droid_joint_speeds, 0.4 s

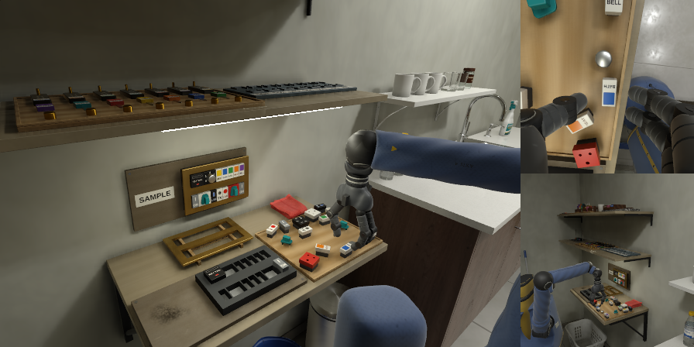R joints 170 28 -130 111 -77 63 -55, 535 -180 75, 1 1 -100, -87 -49 -1, 52, tips 0 -38 177, 15 36 178, -15 36 179. Torso joints 186. Base. Camera -209 233 602, 91 -17 -38, -17 -98 2

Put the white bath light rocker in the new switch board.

[0.00, 0.00, -0.01, 0.00, 0.00, -0.01, -0.05, 0.66, 0.000, 0.000, 0.000, 0.000, 0.000, 0.000, 0.000, 0.000, 0.000, 0.000, 0.000, 0.000, 0.000]
